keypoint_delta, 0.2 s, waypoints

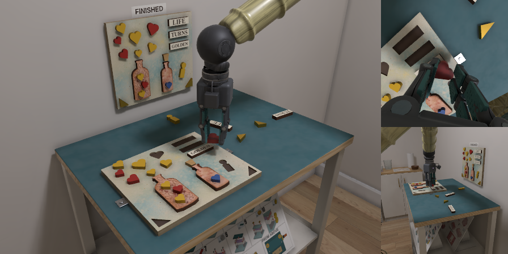R 54 407 717, 0 100 0, 96 0 -26, 31. Base. Camera 477, -1 47 88, 100 2 0

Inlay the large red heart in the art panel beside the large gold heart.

R437501496505500471491500527 B500500500
